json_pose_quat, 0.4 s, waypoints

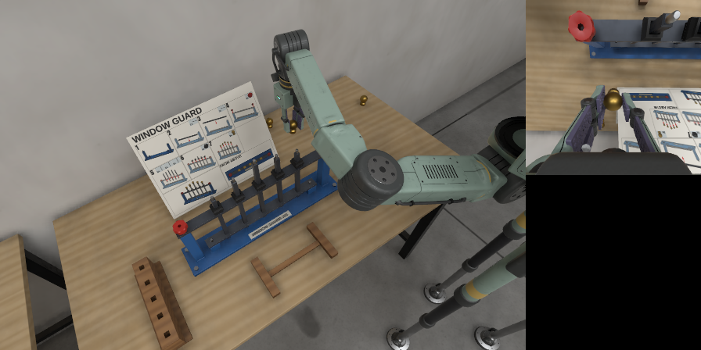R 719 185 228, 1 0 -100, 17 99 0, 27. Base. Camera 233 650 874, 50 -34 -80, -66 -75 -9
{"arm": {"position": [0.719, 0.185, 0.228], "rotation": [0.005, 0.083, 0.997, 0.000], "gripper": 0.027}, "base": [0.000, 0.000, 0.000]}

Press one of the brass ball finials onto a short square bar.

{"arm": {"position": [0.655, 0.237, 0.283], "rotation": [0.002, 0.083, 0.997, -0.001], "gripper": 0.000}}
